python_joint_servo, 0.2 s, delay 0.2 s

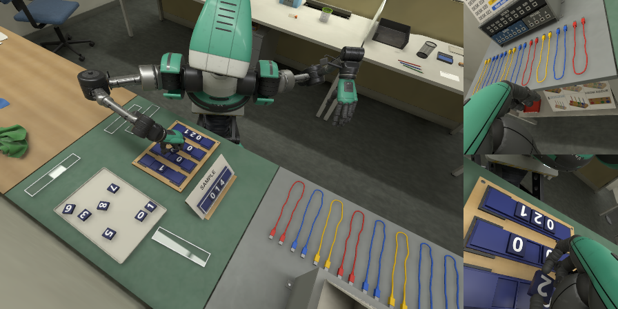R joints 125 70 -95 122 129 -84 -80, 402 -181 50, 10 -2 -99, -64 76 -8, 18, tips 17 24 107, 17 68 108, 7 45 63, -10 43 56, -22 42 51. L joints 131 123 -57 125 108 -99 6, 301 459 215, 0 0 -100, -100 0 0, 96, tips 15 12 123, 21 -106 124, 4 -106 125, -13 -107 122, -28 -104 102. Torso joints 86. Base. Camera 973 -14 821, -59 8 -81, 1 100 9
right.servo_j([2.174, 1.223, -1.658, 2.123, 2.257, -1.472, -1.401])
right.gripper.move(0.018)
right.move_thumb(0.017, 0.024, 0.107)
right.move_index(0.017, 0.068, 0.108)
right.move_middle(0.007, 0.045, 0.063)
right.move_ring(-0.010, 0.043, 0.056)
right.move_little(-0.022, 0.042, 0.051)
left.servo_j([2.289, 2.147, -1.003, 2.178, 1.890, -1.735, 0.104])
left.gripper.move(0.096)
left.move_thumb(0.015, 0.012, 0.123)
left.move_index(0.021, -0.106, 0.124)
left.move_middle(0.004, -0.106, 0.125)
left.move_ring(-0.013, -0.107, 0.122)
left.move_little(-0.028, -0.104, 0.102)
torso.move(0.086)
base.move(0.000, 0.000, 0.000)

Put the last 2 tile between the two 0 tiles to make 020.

right.servo_j([2.195, 1.131, -1.711, 2.258, 2.249, -1.485, -1.518])
right.gripper.move(0.003)
right.move_thumb(0.017, 0.031, 0.104)
right.move_index(0.018, 0.060, 0.104)
right.move_middle(0.007, 0.044, 0.064)
right.move_ring(-0.010, 0.042, 0.056)
right.move_little(-0.021, 0.042, 0.051)
left.servo_j([2.290, 2.145, -1.000, 2.177, 1.891, -1.736, 0.105])
